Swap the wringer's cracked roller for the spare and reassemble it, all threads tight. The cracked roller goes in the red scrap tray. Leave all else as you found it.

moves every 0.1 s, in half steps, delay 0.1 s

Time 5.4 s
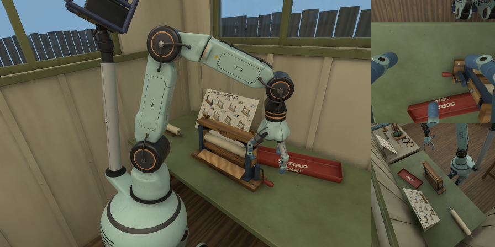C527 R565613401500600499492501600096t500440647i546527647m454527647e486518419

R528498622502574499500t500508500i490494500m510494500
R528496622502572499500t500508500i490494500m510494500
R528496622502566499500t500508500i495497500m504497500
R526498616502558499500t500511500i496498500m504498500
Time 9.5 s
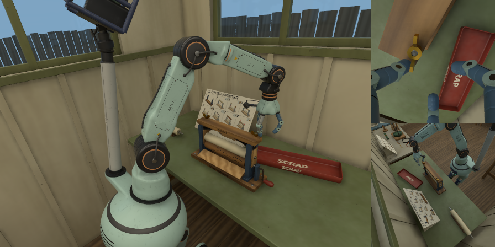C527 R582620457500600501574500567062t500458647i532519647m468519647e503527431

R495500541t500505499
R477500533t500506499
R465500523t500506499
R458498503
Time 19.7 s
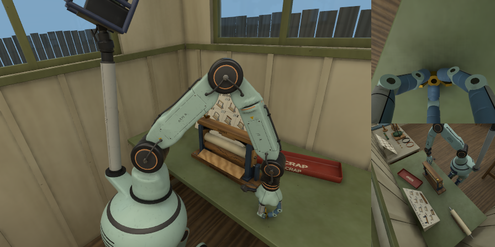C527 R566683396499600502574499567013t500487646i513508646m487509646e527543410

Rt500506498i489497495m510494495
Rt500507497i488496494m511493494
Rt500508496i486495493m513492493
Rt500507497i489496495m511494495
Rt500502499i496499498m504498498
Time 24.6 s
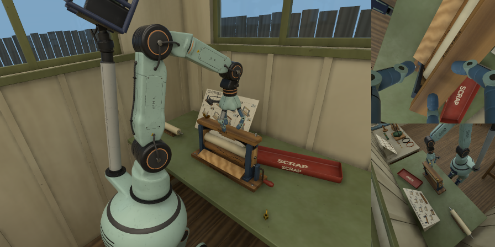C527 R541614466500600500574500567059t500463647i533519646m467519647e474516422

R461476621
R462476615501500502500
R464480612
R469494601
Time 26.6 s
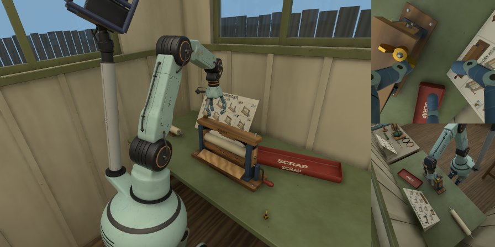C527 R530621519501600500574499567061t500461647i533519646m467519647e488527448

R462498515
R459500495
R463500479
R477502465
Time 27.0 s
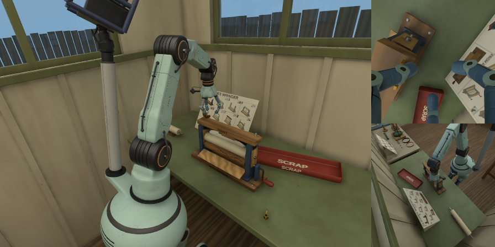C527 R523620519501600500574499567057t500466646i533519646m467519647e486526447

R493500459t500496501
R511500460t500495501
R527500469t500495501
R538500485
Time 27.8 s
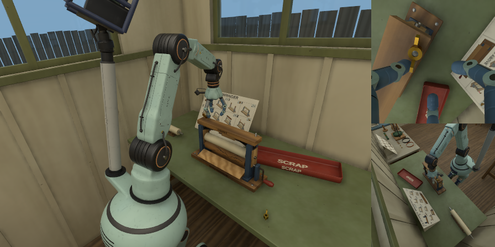C527 R531620514501600500574499567063t500457647i533519646m467519647e487525445

R492500540t500506499
R476500532500500500500
R463500521t500506500
R460500502t500504500
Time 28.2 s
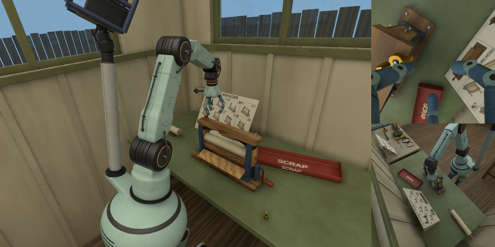C527 R528620520501600500574499567059t500463646i533519646m467519647e488527448

R461500486
R472500471t500498501
R487500460t500496501
R505500459t500494501
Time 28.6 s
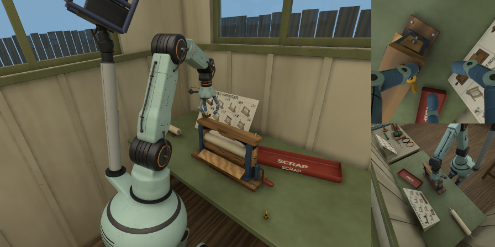C527 R521620515501600500574499567056t500467646i533519646m467519647e484524443

R522500465t500494501
R534500478t500494501
R540500494
R539500514
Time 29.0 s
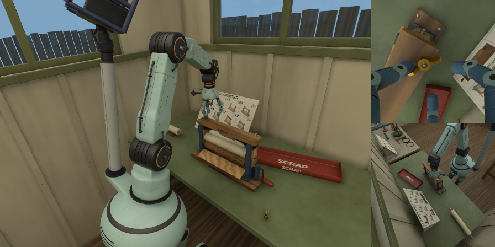C527 R527620510501600500574499567062t500459647i533519646m467519647e485523441

R532498528
R515498538t500503499
R499500540t500505499
R480500534t500506499
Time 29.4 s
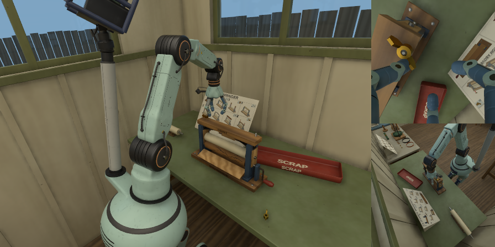C527 R531620516501600500574499567063t500458647i533519646m467519647e488526446

R467500526t500506499
R460500509t500505499
R460500492
R470500475t500499500
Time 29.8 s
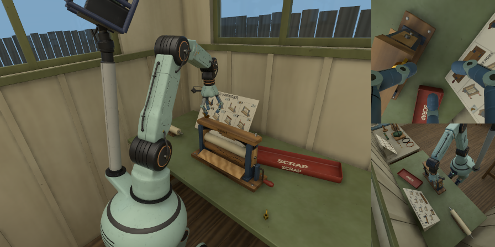C527 R525620520501600500574499567057t500467645i533519646m467519647e487526448

R482500464t500496501
R497500458t500495501
R514500461t500493502
R530500474
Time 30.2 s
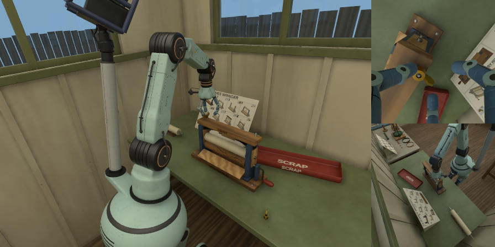C527 R522620513501600500574499567057t500466646i533519646m467519647e483523442

R541500488t500496501
R541500505
R533500523
R520500535t500502500
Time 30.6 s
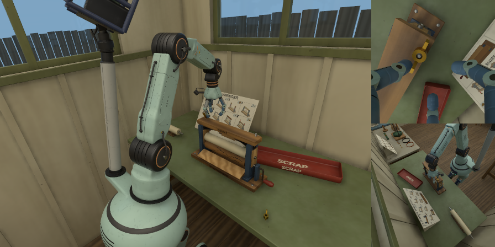C527 R530620512501600500574499567062t500458647i533519646m467519647e485524442

R505500541t500504499
R488500538t500505499
R472500532t500506499
R461500518
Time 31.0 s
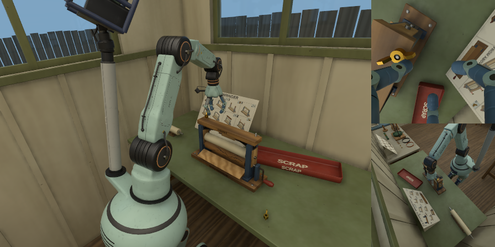C527 R530620519501600500574499567061t500461647i533519646m467519647e488527448

R459500497t500501500
R465500478
R474500467t500497501
R492500461t500495501
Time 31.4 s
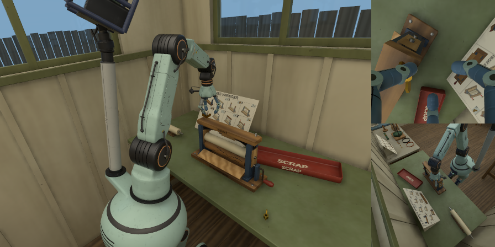C527 R522619517501600500574499567057t500466646i533519646m467519647e484524444

R505500459
R500504468t500495500
R487506478t500496500
R484506487
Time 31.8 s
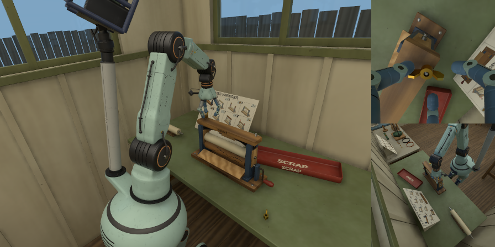C527 R521620510501600500574499567060t500461647i533519646m467519647e483522440

R490502493t500501500
R496500498t500502500
hold
hold
Rt500501500
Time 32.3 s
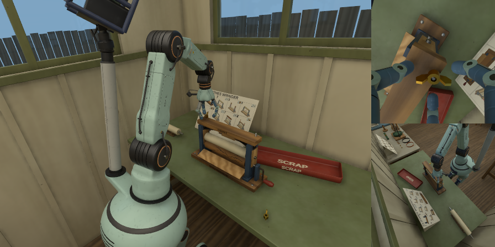C527 R519620509501600500574499567060t500462647i533519646m467519647e482521438

Rt500506500i495497500m506497499
Rt500512500i490494500m511494500
Rt500512500i490494500m511494500
Rt500512500i490494500m511494500
Rt500512500i490494500m511494500
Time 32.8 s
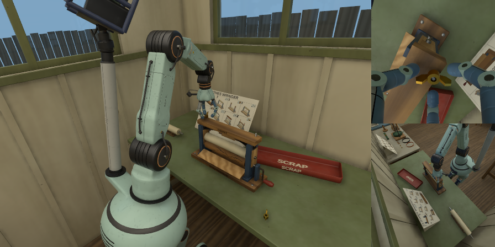C527 R519620509501600500574499567038t500473647i524514647m476513647e482521438

Rt500512500i490494500m511494500
Rt500509500i490494500m507496500
Rt500505498i495497498m506497498
Rt500509495i491495495m510495494
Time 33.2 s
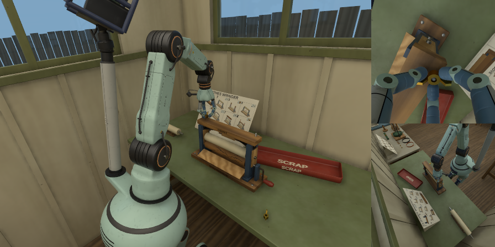C527 R519620509501600500574499567017t500483648i515508647m486508648e482521438

Rt500512493i487493491m514492491
R502500499500496500500t500510495i489494494m512493493
R502500499500476500500t500507497i490496495m510494495
R502498499500452500500t500508497i489496495m511494494
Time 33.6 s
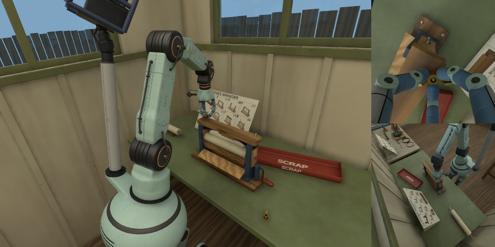C527 R519621509501600500573499568014t500485646i514506646m487507646e482521439

R502498499500422500500t500509496i488495494m513493493
R502498499500398500500i487495493
R502498499500390500500
R503498500500388500500
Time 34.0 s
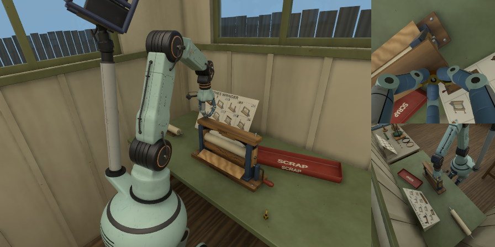C527 R519621509501600501529499596014t500485646i514506646m487507646e482521438

R503498500500388500500t500509496
R503498500500388500500
R501500502500396500500
R501498502499406498500
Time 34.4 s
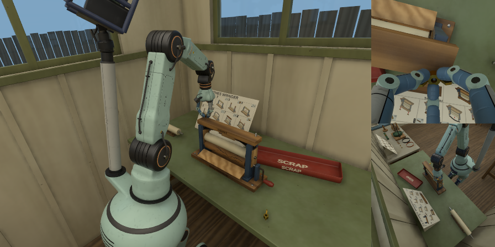C527 R520620509501600501449499586013t500486646i514506646m487508646e482521438

R500496500499430498500
R500490500500454500500i486495493m513492492
R500484500500476500500
R500478500500492500500t500506497i488497494m512494493
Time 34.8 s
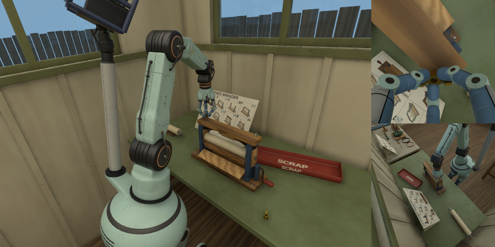C527 R520619509501600501412500547013t500486646i514507646m487508646e481521438

R500476500t500505498i490498496m510495495
R500478500
R500486500
hold
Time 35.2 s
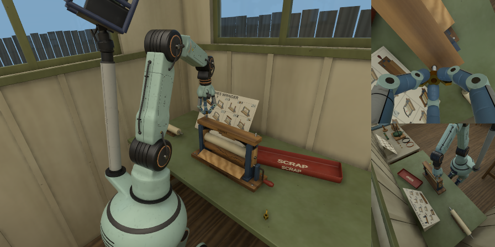C527 R520615509501600501410500543014t500486646i514507646m487508646e481520436

hold
hold
R493502510500512500500
R483504522500526500500i489499496
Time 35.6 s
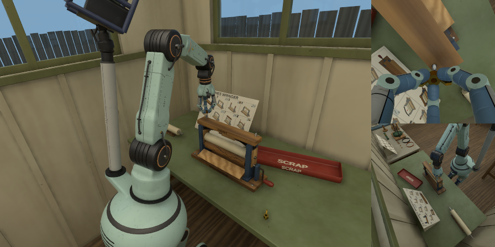C527 R520614509501600501410500545014t500486646i514507646m487508646e480520436

R478506531500542500500
R474510536500556500500
R473516539500570500500i489498495m512494494
R472520540501580502500t500506497i487497494m513494493
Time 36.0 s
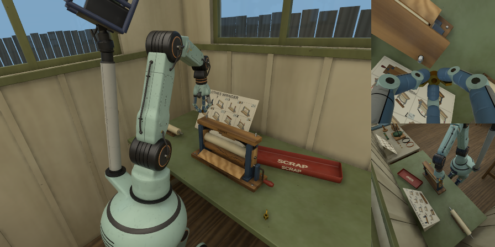C527 R514616517501600501437500578014t500486646i514508646m487508646e481522442

R472522540501584502500t500507496i486496493m514493492
R473526539500584500500t500508496m515493491
R476540535500578500500
R479558529501570502500t500507497i485496493m515493492
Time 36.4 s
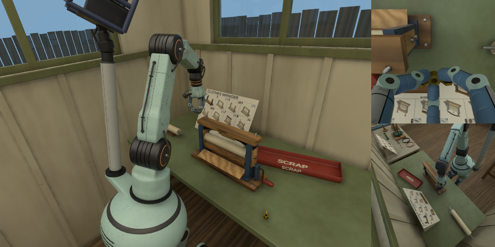C527 R508623525501600500493500600013t500487645i513508646m487508646e482526449

R479582529501568502500
R478602531502568499500
R478614531502562499500
R479618529503554500500
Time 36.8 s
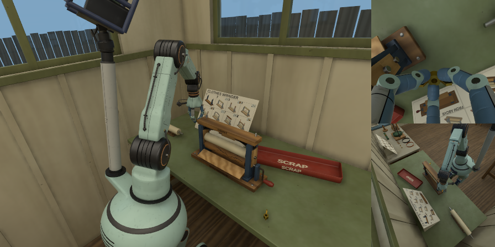C527 R503641531501600500536500593013t500487646i513508646m487508646e483531457

R481618526503548500500
R483616524500542500500
R485606523500534500500
R485596520503526500500
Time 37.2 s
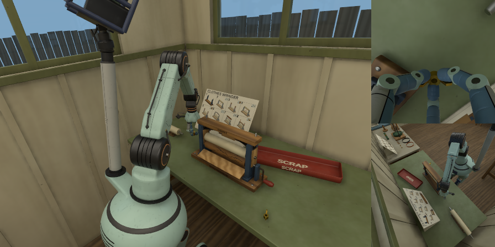C527 R499669537500600499568501573013t500487646i513508646m487508646e486546475

R489576513503516500500
R495556506502510499500
R498538504
R500522503t500505498i487497494m513495494
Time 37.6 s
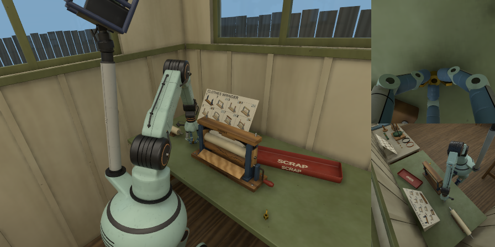C527 R497681539500600500574500567013t500487646i513508646m487508646e487553481

R500510500t500503499i489498495m511496495
Rm512495494
Rt500504498i487497494m514494493
Rt500506497i486497493m515494492
Rt500505498i489497495m512495494
Rt500501499i496499498m504498498
Rt500498500i501501500m499500500
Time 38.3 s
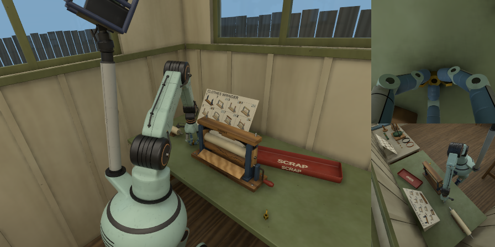C527 R497683539500600501574499567015t500486646i514508646m487509646e487554482

Rt500496500i503502500m497502500
Rt500495500i504503500m496502500
Rt500481500i515509500m485508500
Rt500472501i528516500m471516500
Rt500465501i541524498m457524497
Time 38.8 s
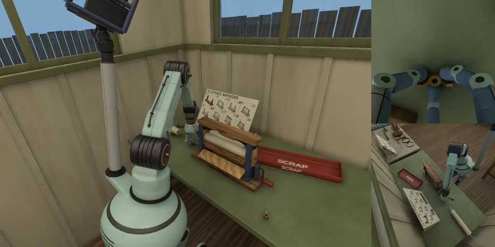C527 R497683539500600501574499567025t500479646i518511646m483511646e487555482

Rt500458498i544526494m454526493
Rt500476499i537522492m463521491
Rt500487499i513507498m493504500
Rt500502500i493495503m509495504
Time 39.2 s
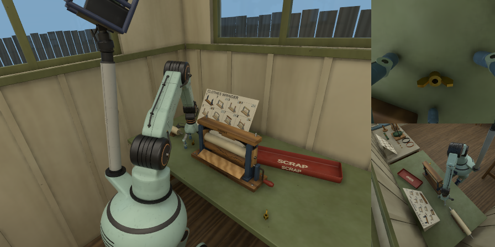C527 R497683539500600500574500567127t500434646i564537643m435537642e487555482

Rt500504501i485491506m515491506
Rt500504501i487493504
Ri493496502
Rt500498501i495497501m505497501
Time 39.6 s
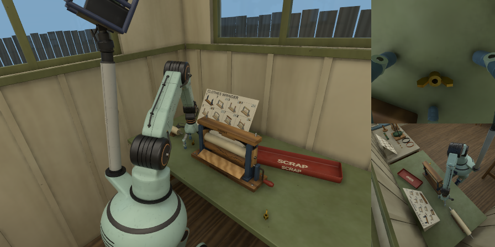C527 R497683539500600500574500567114t500436646i557533646m444532646e487555482

R500498500t500508501i484491501m516491501
R500484500t500518500i472484498m528484498
R500464500t500524498i469482496m529483496
R502438496t500494499i511506500m488507500
